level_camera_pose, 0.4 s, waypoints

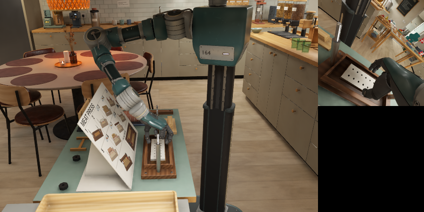R -15 554 964, 1 100 2, 100 -1 2, 58, tips 16 10 125, 24 83 126, 6 83 126, -10 41 61, -22 39 56. Base. Camera 622, -1 38 92, 100 2 0
R496639491501600502600499502058t500500500i500500500m500500500r500500500l500500500 B500500500

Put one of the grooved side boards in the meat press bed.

R496638491501600502600499502058r500500503l501500504
